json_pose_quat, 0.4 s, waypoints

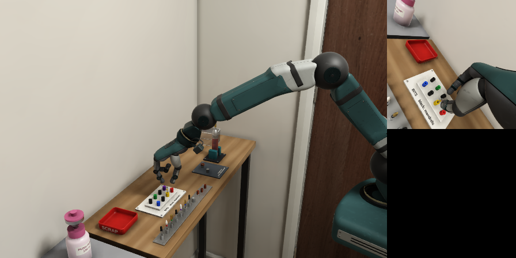R 586 385 75, 0 0 -100, 82 57 0, 7, tips 15 31 124, 16 62 125, 7 44 74. Camera -141 1071 661, 62 -69 -39, -74 -67 0
{"arm": {"position": [0.586, 0.385, 0.075], "rotation": [0.000, 0.462, 0.887, -0.001], "gripper": 0.007, "thumb": [0.015, 0.031, 0.124], "index": [0.016, 0.062, 0.125], "middle": [0.007, 0.044, 0.074]}}

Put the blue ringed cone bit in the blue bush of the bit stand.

{"arm": {"position": [0.504, 0.395, 0.077], "rotation": [0.002, 0.423, 0.906, 0.001], "gripper": 0.008, "thumb": [0.015, 0.030, 0.124], "index": [0.015, 0.063, 0.125]}}
